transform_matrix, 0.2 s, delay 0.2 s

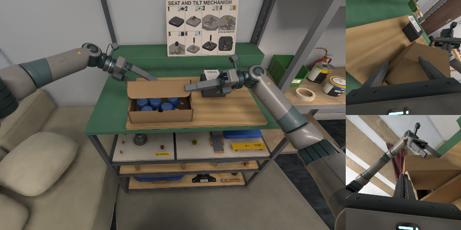R 609 -90 185, -11 99 -8, 58 0 -81, 2. L 744 69 113, 0 -82 -57, -49 -50 71, 102. Base. Camera 126 -15 548, 69 -3 -72, -5 -100 -1
right matrix: 0.806 0.581 -0.113 0.609 0.140 -0.001 0.990 -0.090 0.575 -0.814 -0.082 0.185; gripper: 0.002
left matrix: 0.871 -0.491 -0.002 0.744 -0.283 -0.498 -0.820 0.069 0.402 0.715 -0.572 0.113; gripper: 0.102
base: 0.000 0.000 0.000

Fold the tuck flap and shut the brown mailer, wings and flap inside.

right matrix: 0.958 0.255 -0.134 0.603 0.138 0.003 0.990 -0.090 0.253 -0.967 -0.033 0.196; gripper: 0.004
